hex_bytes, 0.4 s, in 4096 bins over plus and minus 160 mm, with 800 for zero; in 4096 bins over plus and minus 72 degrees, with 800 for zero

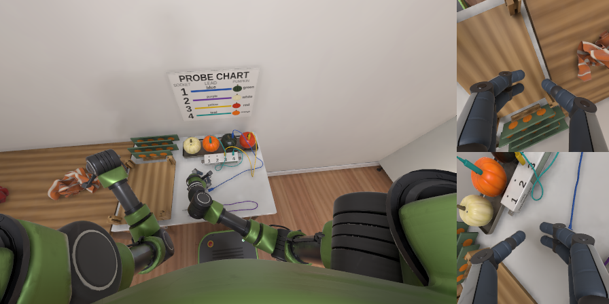R -127 729 314, 10 80 59, 65 39 -65, 22, tips 0 -20 145, 12 19 146, -12 19 146. L -527 657 268, -20 98 -2, -92 -18 36, 26, tips 0 22 145, 12 -21 147, -12 -21 147. Base. Camera 1701, 0 84 54, 100 0 0

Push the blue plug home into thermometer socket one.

79EA4B930628628968D3C800800800800800800800800800800800800800800800CBE800800800800800800800800800800800800
